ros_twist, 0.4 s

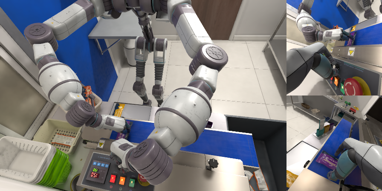R 723 97 192, -11 -13 -98, -16 98 -11, 48, tips 22 11 154, 21 105 155, 9 54 93. L 898 212 304, 36 -23 -90, 52 86 -1, 4, tips 22 -40 153, 24 -75 155, 9 -55 79. Base. Camera 985 414 916, -55 -29 -79, -32 94 -12

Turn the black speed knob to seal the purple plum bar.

right_twist: {linear: {x: -0.004, y: -0.057, z: 0.055}, angular: {x: 0.00, y: 0.00, z: 0.00}}
right_gripper: {position: 0.049}
right_thumb: {thumb_x: 0.000, thumb_y: 0.000, thumb_z: 0.000}
right_index: {index_x: 0.000, index_y: 0.000, index_z: 0.000}
right_middle: {middle_x: 0.000, middle_y: 0.000, middle_z: 0.000}
left_twist: {linear: {x: 0.000, y: 0.000, z: 0.000}, angular: {x: 0.00, y: 0.00, z: 0.00}}
left_gripper: {position: 0.000}
left_thumb: {thumb_x: 0.000, thumb_y: 0.000, thumb_z: 0.000}
left_index: {index_x: 0.000, index_y: 0.000, index_z: 0.000}
left_middle: {middle_x: 0.000, middle_y: 0.000, middle_z: 0.000}
cmd_vel: {linear: {x: 0.000, y: 0.000}, angular: {z: 0.000}}
